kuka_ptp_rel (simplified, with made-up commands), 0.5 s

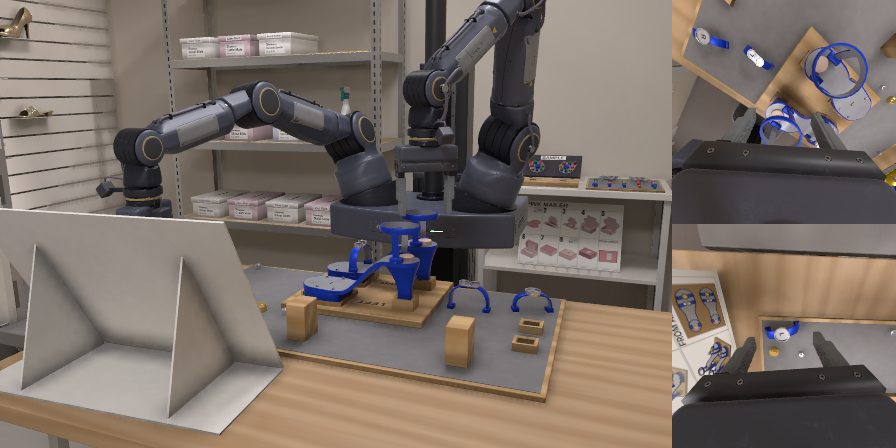R joints 9 70 -11 28 -9 78 71, 675 -352 884, 0 0 -100, -99 -12 0, 82. L joints -28 28 -9 108 -18 53 65, 414 100 975, 0 0 -100, 54 -84 0, 80. Torso joints 531. Base. Camera 1524 409 1199, -89 -40 -22, -40 91 -2

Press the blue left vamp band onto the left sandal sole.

R: PTP_REL {A1 -0.01, A2 -0.09, A3 0.00, A4 0.16, A5 0.00, A6 -0.09, A7 0.01}
L: PTP_REL {A1 18.38, A2 5.44, A3 3.16, A4 2.02, A5 -7.38, A6 -11.28, A7 -39.41}
